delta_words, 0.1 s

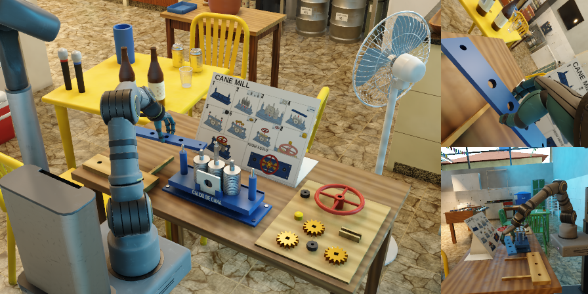R -190 880 1506, 12 99 -5, 39 0 92, 38, tips 13 13 105, 19 63 105, 4 64 106. Base. Camera 985, 0 52 85, 100 0 0

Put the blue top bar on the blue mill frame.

R right 47 up 44 near 35 cw 1 close 15t503536488i498476493m500486496 B500500500
